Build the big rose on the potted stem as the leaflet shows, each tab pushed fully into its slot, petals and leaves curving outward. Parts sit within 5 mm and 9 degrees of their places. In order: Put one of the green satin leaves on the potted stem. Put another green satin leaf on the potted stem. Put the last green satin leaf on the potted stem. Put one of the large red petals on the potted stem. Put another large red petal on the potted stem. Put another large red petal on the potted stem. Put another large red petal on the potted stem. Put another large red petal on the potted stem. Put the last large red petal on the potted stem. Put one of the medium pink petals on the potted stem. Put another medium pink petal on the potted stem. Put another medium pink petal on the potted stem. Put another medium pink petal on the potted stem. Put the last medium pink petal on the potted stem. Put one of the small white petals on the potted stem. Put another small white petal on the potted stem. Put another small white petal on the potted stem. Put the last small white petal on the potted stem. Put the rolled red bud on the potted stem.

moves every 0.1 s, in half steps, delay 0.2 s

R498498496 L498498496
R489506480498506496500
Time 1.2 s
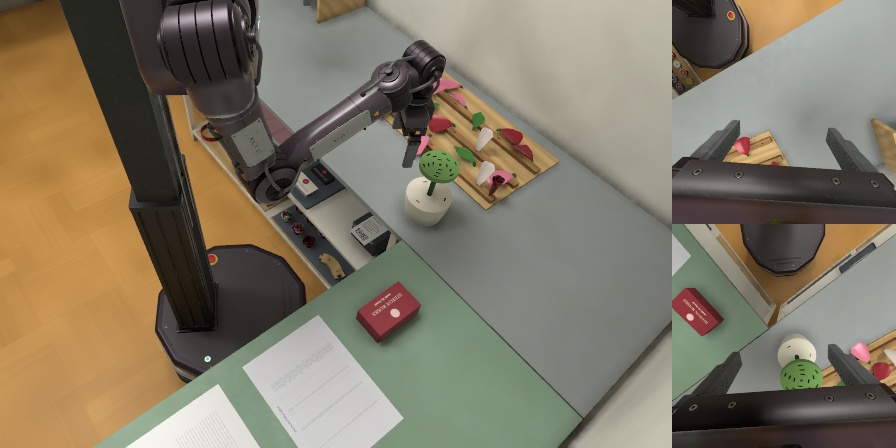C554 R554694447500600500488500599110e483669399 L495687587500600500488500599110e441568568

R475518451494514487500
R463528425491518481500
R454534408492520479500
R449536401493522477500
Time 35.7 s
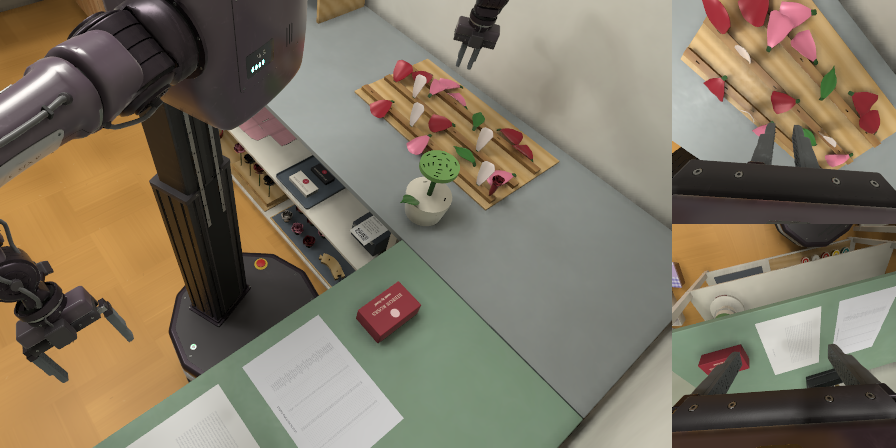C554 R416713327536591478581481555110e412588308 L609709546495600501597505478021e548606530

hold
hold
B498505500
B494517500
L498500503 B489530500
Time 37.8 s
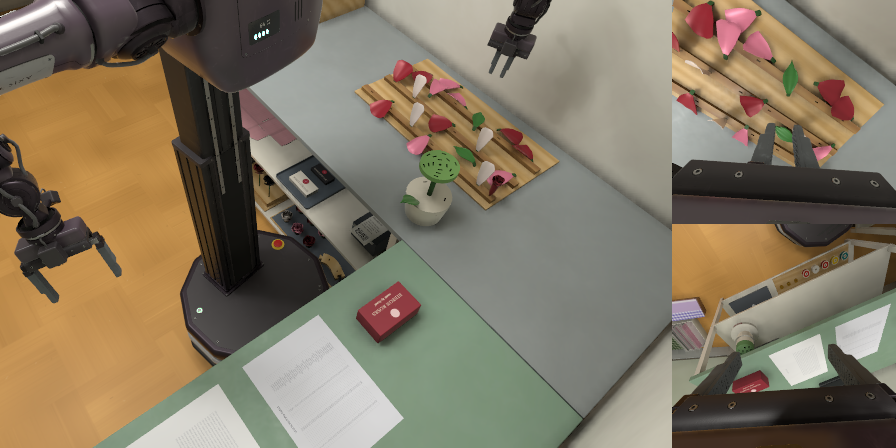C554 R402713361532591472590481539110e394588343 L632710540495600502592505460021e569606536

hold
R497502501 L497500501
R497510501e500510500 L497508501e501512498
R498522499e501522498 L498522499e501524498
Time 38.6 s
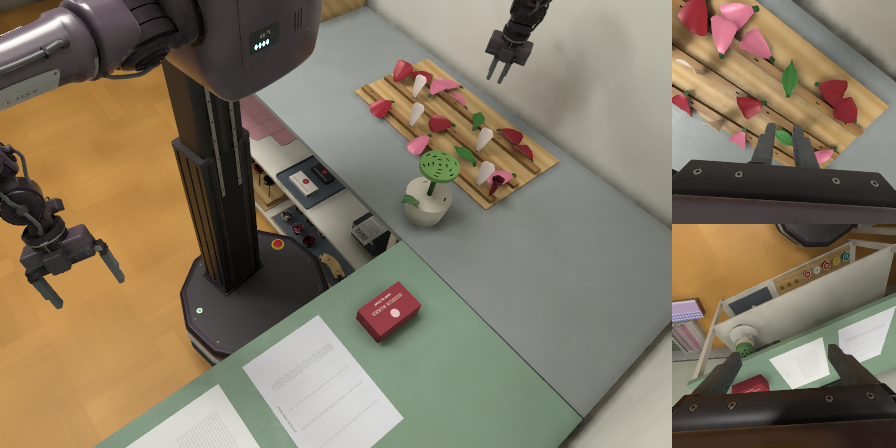C554 R402719361532591472590481539110e394593343 L632716539496600502592505460021e569610536

R497544501e500544500 L498542499e501544498
R497540501e501538498 L497536501e500540500
R497538501e500536500 L498534499e500538500
R499538502e500538500 L497536501e500538500
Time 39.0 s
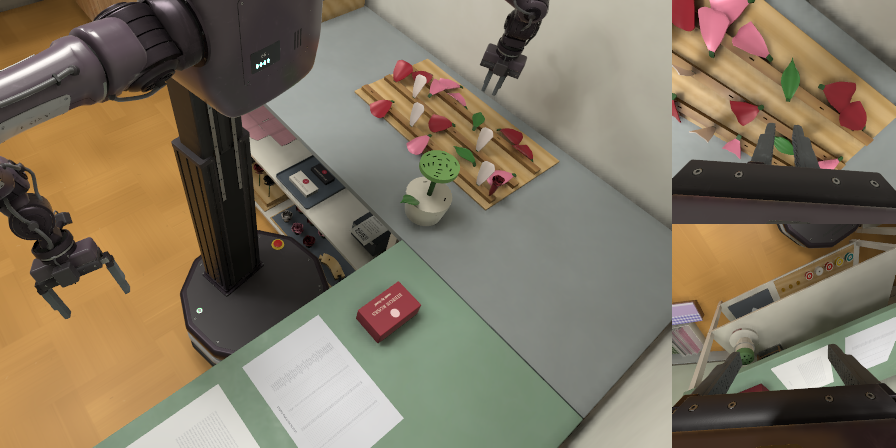C554 R402729361532591472590481539110e394603343 L632726540495600502592505460021e570620535

R499538502e500538500 L497538501e500540500
R498540499e500538500 L497538501e500540500
R498540499e501540498 L497538501e501540498
R497534501e503534499 L498530499e500534500
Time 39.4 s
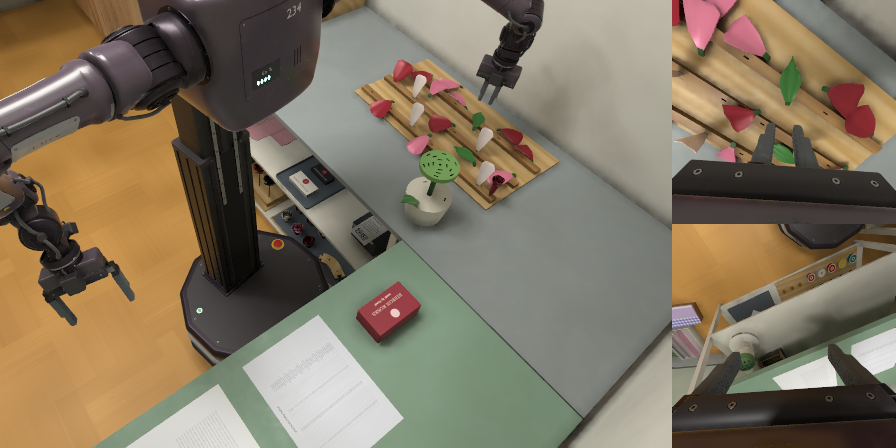C554 R402738361532591472590481539110e394612343 L632735540495600502592505460021e570629535

R497534501e500534500 L498532499e500536500
R498534499e503536499 L497534501e500538500
R497528501e504530498 L497526501e499532502
R497514501e506518497 L499512502e498520503
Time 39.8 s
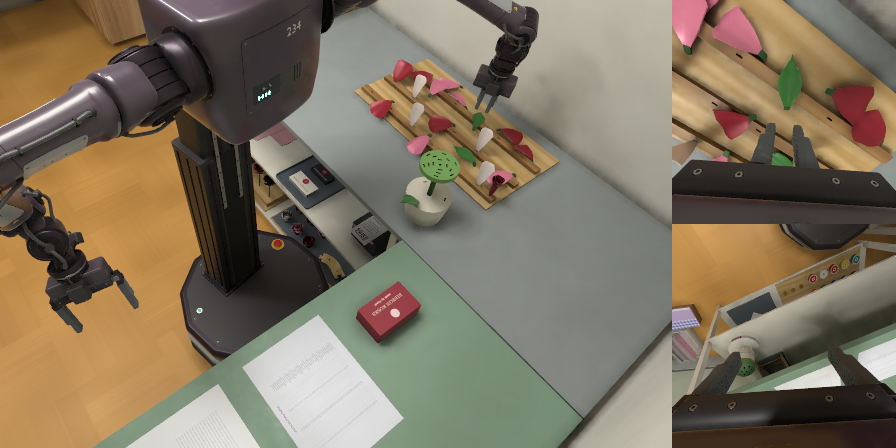C554 R402746361532591472590481539110e394620343 L632743539495600502592505460021e570637535

L497502501
hold
hold
hold
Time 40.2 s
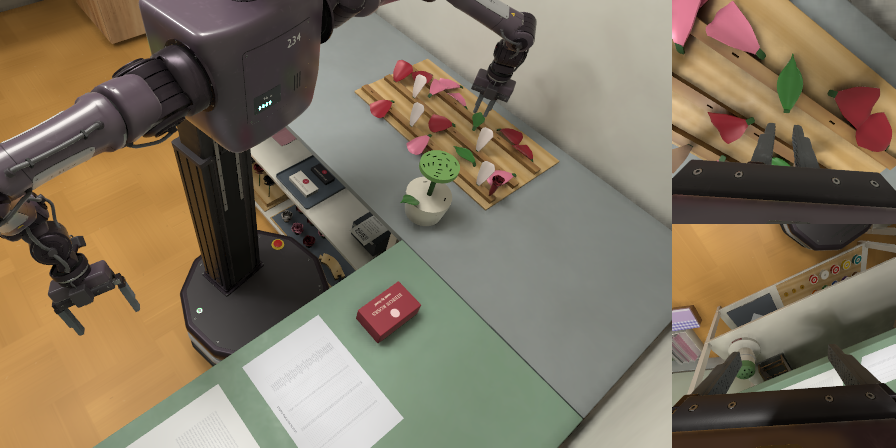C554 R402748361532591472590481539110e395624343 L632746539496600502592505460021e569642536

L497502501
L500518500
L503534499
L505538499
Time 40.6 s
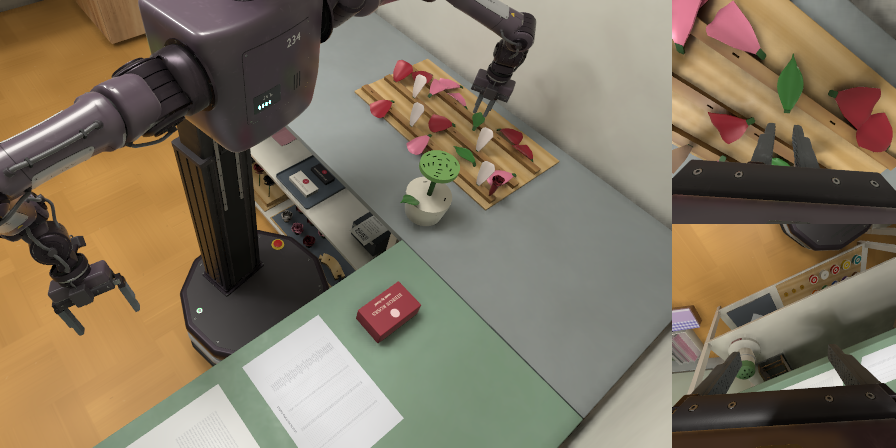C554 R402749361532591472590481539110e395624343 L632746540496600502592505460021e569642536

L503532499
L500518500
hold
hold
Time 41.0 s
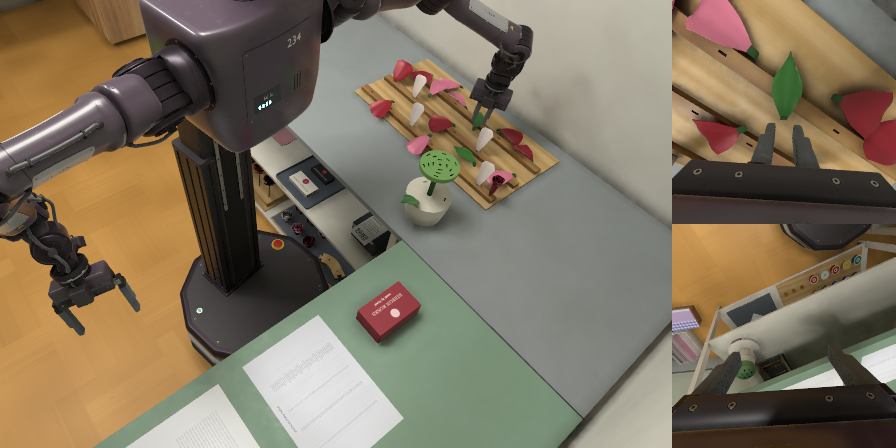C554 R402749361532591472590481539110e395624343 L633754539495600502592505460021e572647531

hold
hold
L497498501
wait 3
L496514502499502497500
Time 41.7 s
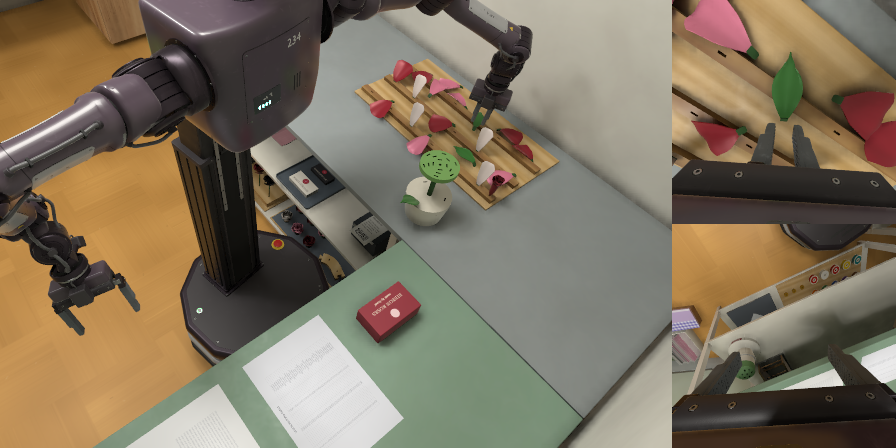C554 R402749361532591472590481539110e395624343 L633754540495600502592505460021e572648531

L494532503499504497500
L495534501
L497528501
L496522502
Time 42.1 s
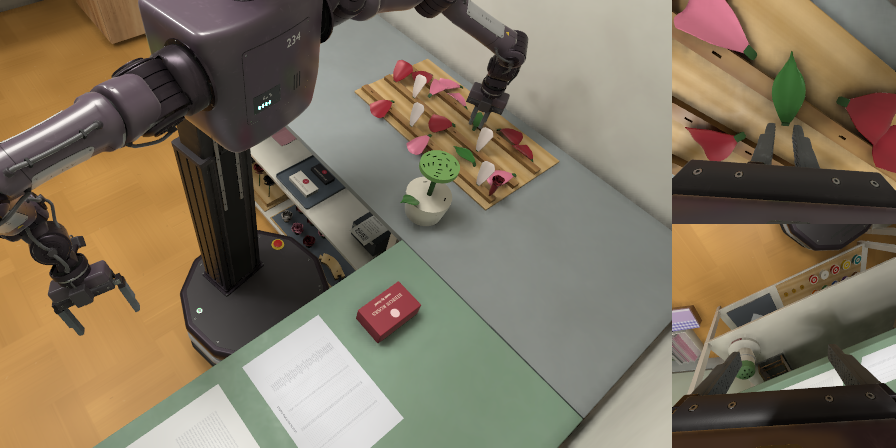C554 R402749361532591472590481539110e395624343 L632759540496600502591504459021e572649531

L497516501
hold
hold
L497498501498500499496
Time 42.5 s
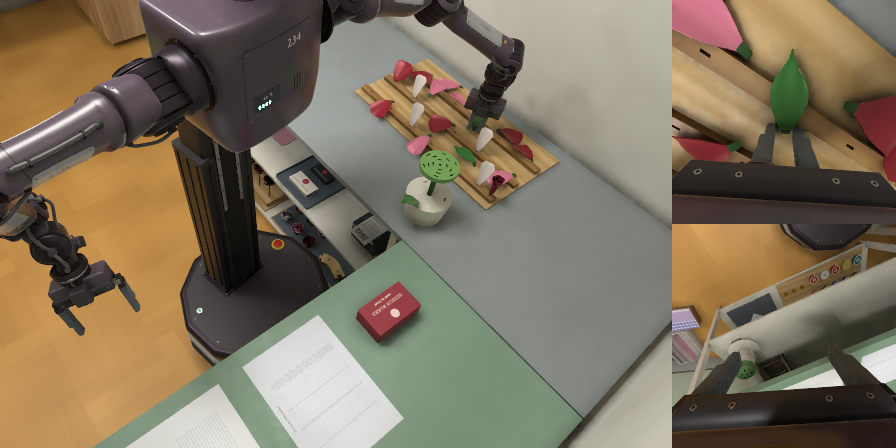C554 R402749361532591472590481539110e395624343 L632764540496600502591504458021e572653528

L497498501
hold
hold
hold
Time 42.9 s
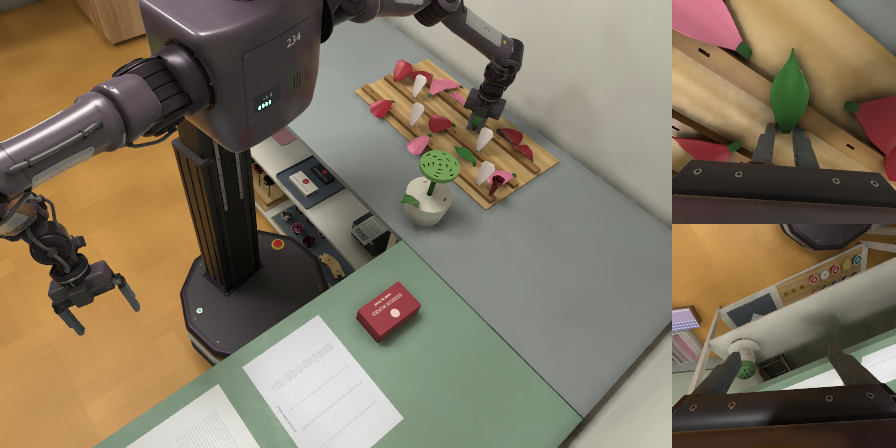C554 R402749361532591472590481539110e395624343 L632764540497600501591503458021e572653528

L497498501501500498496
hold
L497498501500500500496
hold
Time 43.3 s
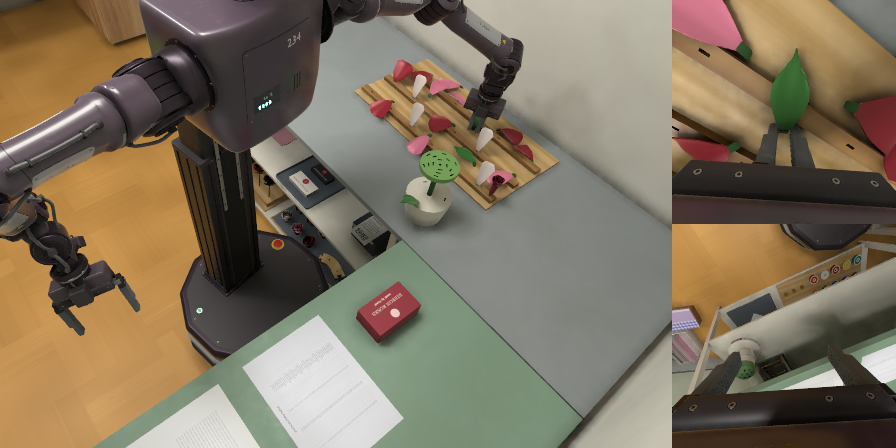C554 R402749361532591472590481539110e395624343 L632764540497600501591503458015e572653529

L498498499500500500496
L498496499500500500505
L494486503
L488474509
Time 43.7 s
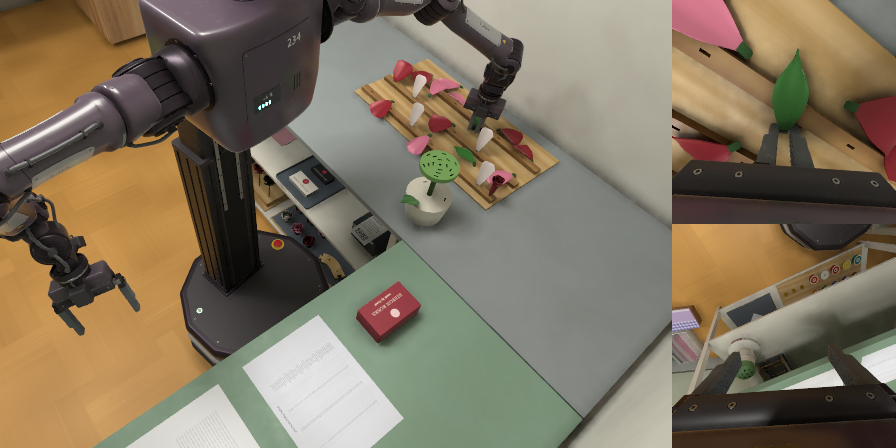C554 R402749361532591472590481539110e395624343 L632764540497600501591503459013e572653529

L484464512
L482460510500500500505
L487474506
L495490501
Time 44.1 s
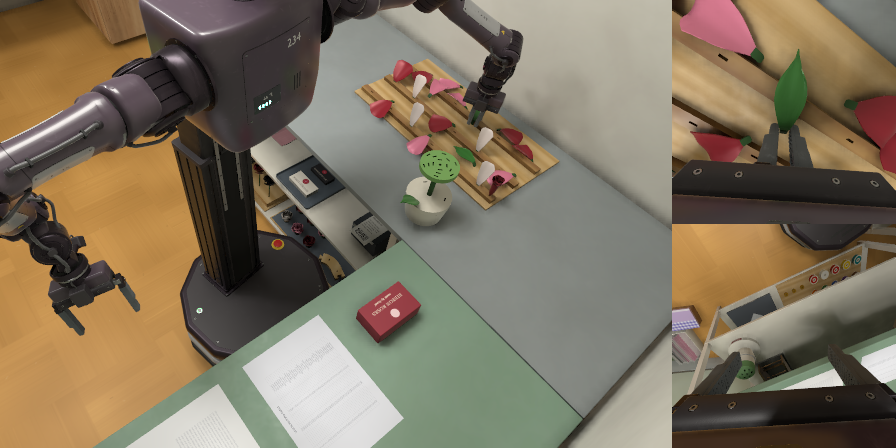C554 R402749361532591472590481539110e395624343 L630758542497600501591503459012e570648534

hold
L500500500500500500505
hold
L498492499
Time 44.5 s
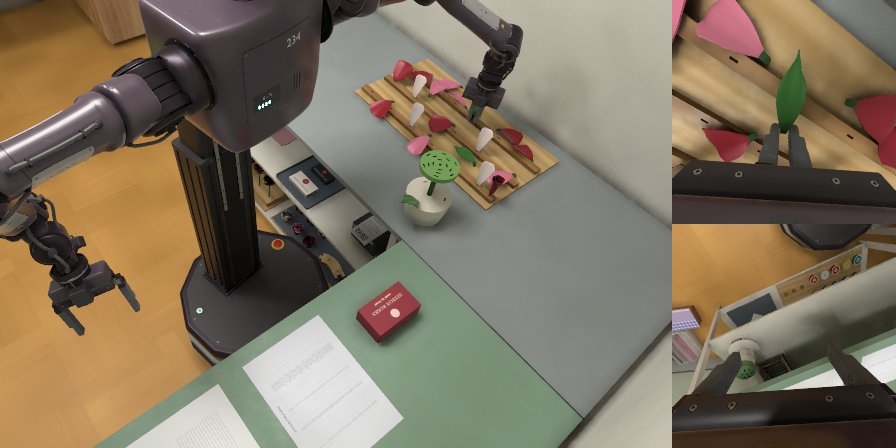C554 R402749361532591472590481539110e395624343 L629756542497600502591503458011e569645536

L499466490499494502500
L501438475496488502500
L503428444495474504500
L506432415492462507505
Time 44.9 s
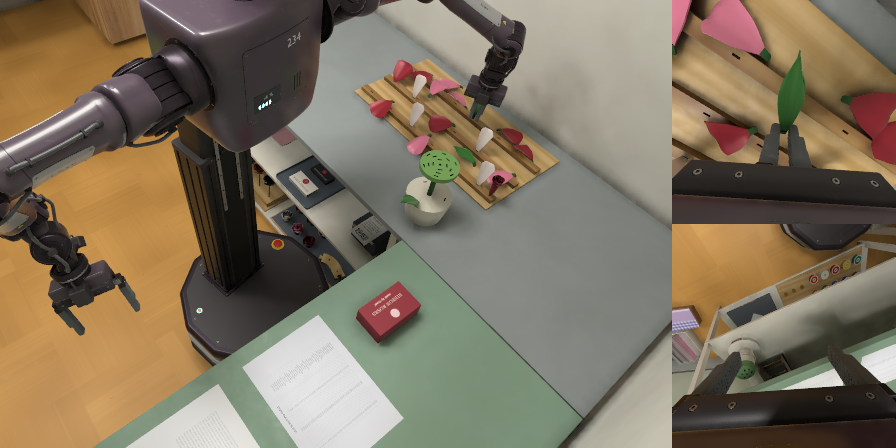C554 R402749361532591472590481539110e395624343 L629751541496600501592504461010e568643537

L509444397489456510500
L512458389488450509500
L514470385488448509500
L514476385488448509500
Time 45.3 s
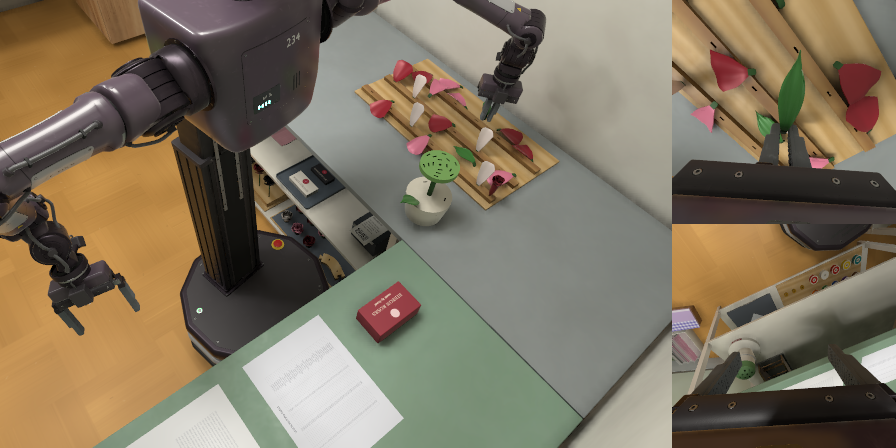C554 R402749361532591472590481539110e395624343 L631737521492599492599507490010e569640537

L513482383487446511500
L513488383487446511500
L513494383488448509500
L514498381488446509500
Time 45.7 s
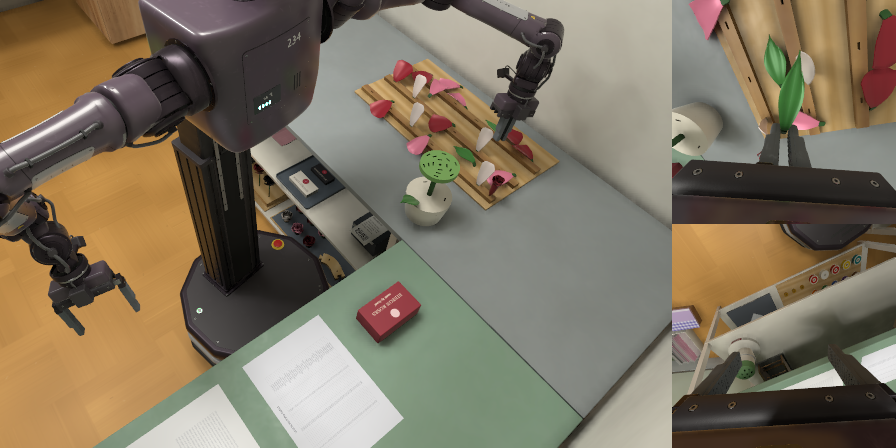C554 R402749361532591472590481539110e395624343 L634733495490597480594516530009e573644530

L515504384488446509500
L516508385488446509500e512520463
L516512385488446509500
L516516385486448508500
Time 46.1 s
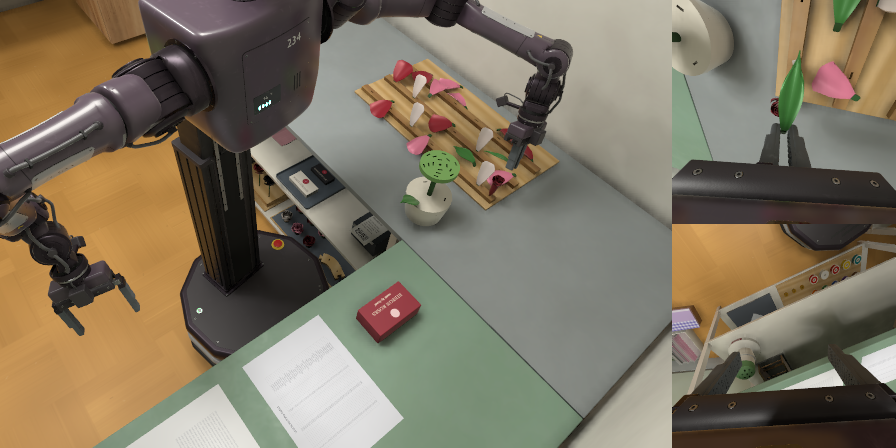C554 R402749361532591472590481539110e395624343 L637733469494594468573526563009e577650522

L516524389489448507500
L517530392489448507500
L515542395489450507500
L514554404489454507500
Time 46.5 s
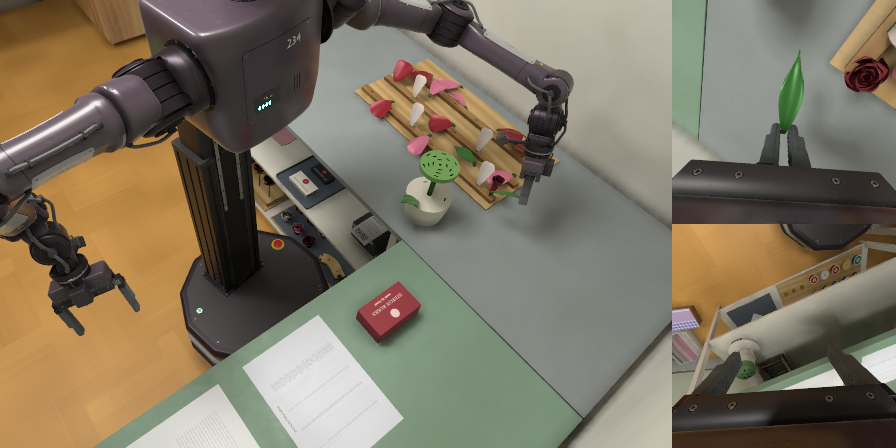C554 R402749361532591472590481539110e395624343 L641738443502591459541537584009e579656512

L512566424490464506500
L510576448494472503500
R499500502 L505566475497484501500
L501548494
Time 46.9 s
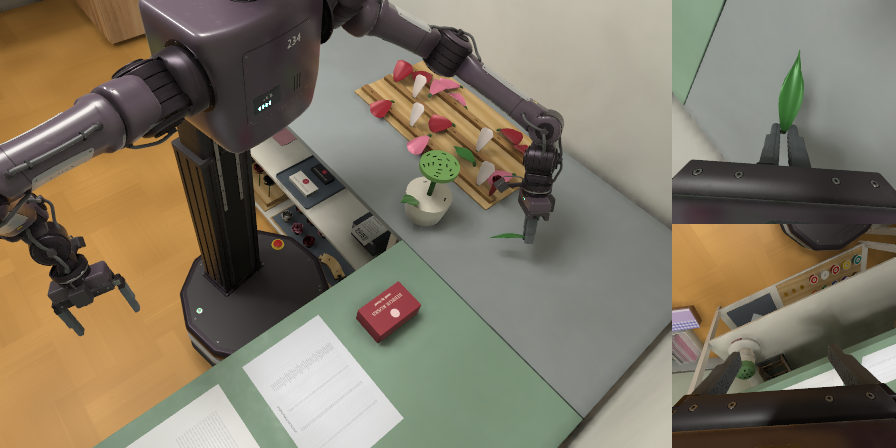C554 R402749361532591472590481539110e395624343 L644751423511588454511545589009e579666497

L498532503
L498522503
hold
L499500502
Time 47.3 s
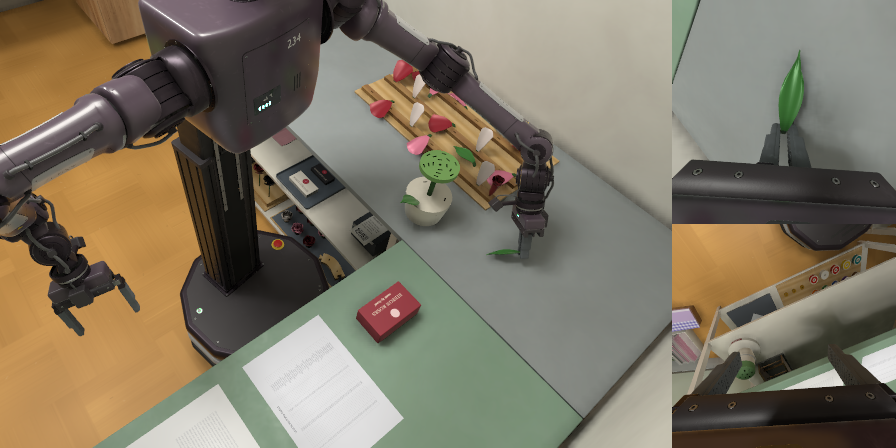C554 R402749361532591472590481539110e394625343 L644762421513588454507546589009e577670488

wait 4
L498498503
hold
hold
hold
L498498503500500500518
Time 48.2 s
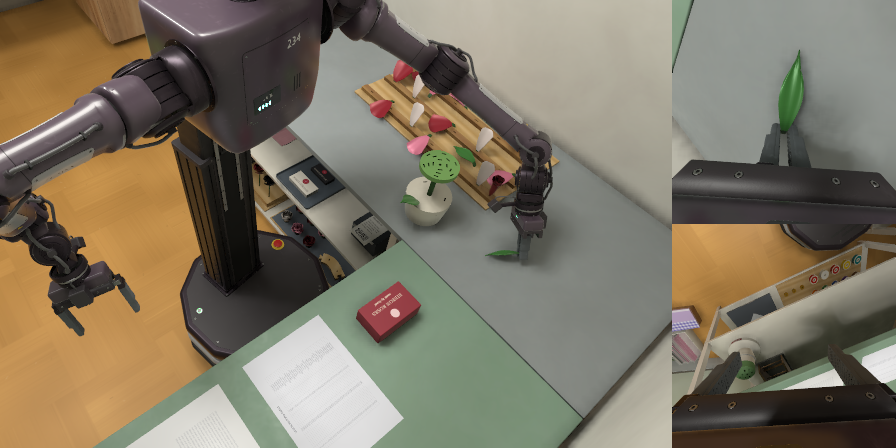C554 R402749361532591472590481539110e394625343 L644763421513588454507546589009e577670487

hold
hold
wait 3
L497490505
L494470515
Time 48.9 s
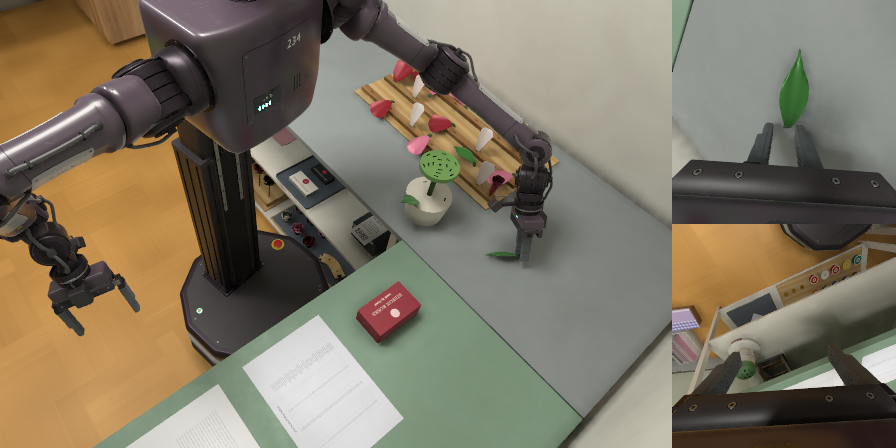C554 R402749361532591472590481539110e394625343 L644763421513588454507546589027e577670487

L492460518505512496500
L487464511516532488500
L486472501523546484500
L484478500529554482500
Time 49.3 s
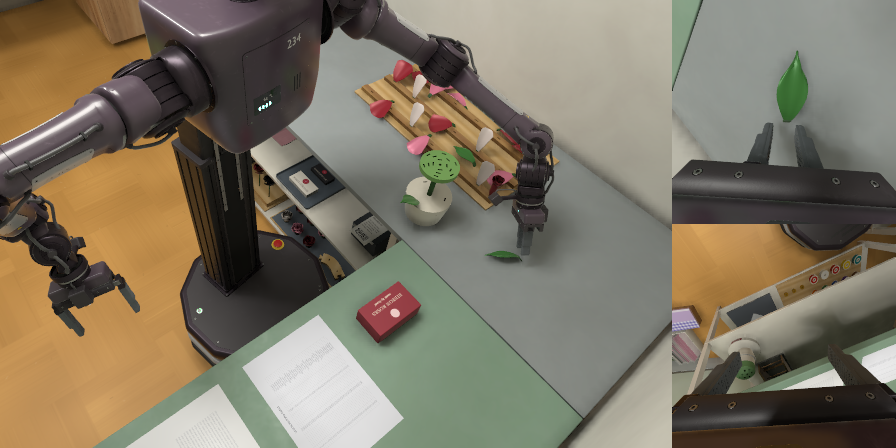C554 R402749361532591472590481539110e395625343 L644758423512588455511544589027e577669494

L484482500529558482497
L484486500529560482500
L485488503529560482500
L486490501528558484500e512472468
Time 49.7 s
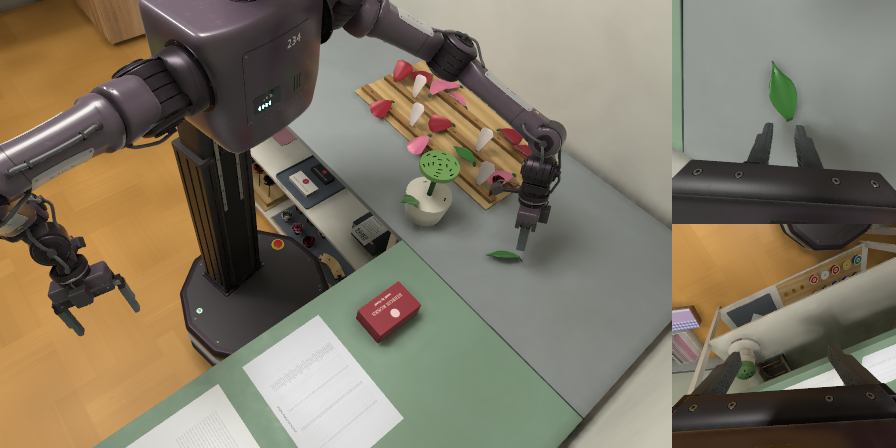C554 R402749361532591472590481539110e395625343 L641752423510595469551522583027e580663491

L487492499530558485500e508476463
L488492500530560485500e506480466
L488494500529560487500e502488469
L487494502529558487500e504486470
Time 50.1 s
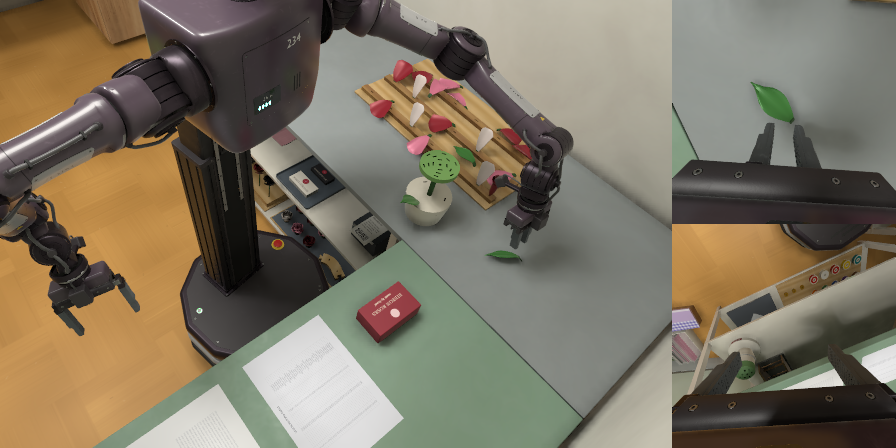C554 R402749361532591472590481539110e394625343 L638750423512598486585497553024e582658485

L487496499530558488500e500488468
L490498501530558488500e500490468
L491500499532558489500
L491498499532558489500
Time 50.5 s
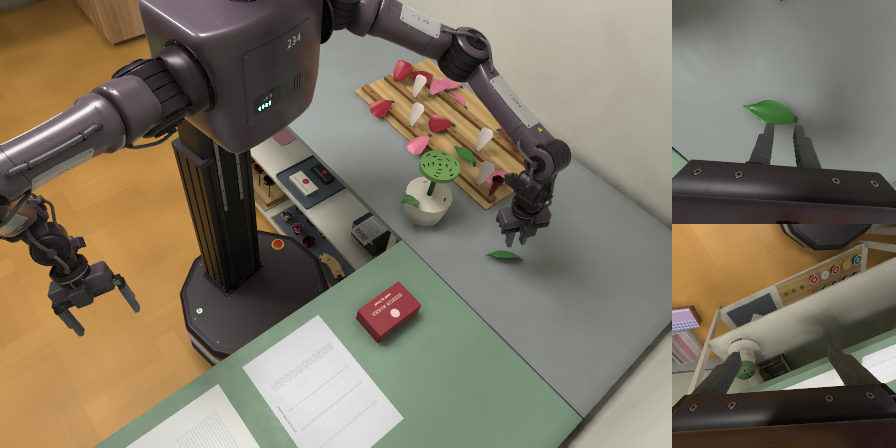C554 R402749361532591472590481539110e394625343 L635750423520598501598480507024e583655480

L489500498532558489500
L491500499534558490500
L491502499536556491500
L493502500536556491500
